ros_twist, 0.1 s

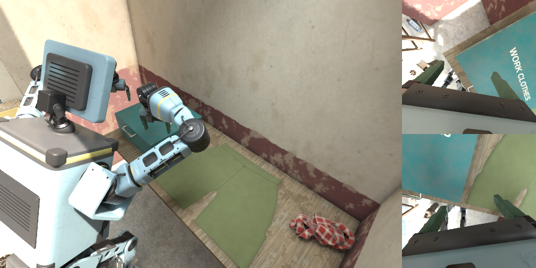R 442 -158 250, 7 -5 -100, 21 -98 6, 110. L 545 194 255, 10 9 -99, 52 -85 -3, 110. Base. Camera -162 -707 924, 67 34 -66, 47 -88 2

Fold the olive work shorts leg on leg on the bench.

right_twist: {linear: {x: 0.016, y: 0.063, z: -0.030}, angular: {x: -0.02, y: 0.14, z: 0.58}}
right_gripper: {position: 0.110}
left_twist: {linear: {x: 0.083, y: 0.012, z: -0.042}, angular: {x: -0.06, y: -0.09, z: 0.24}}
left_gripper: {position: 0.110}
cmd_vel: {linear: {x: 0.000, y: 0.000}, angular: {z: 0.00}}
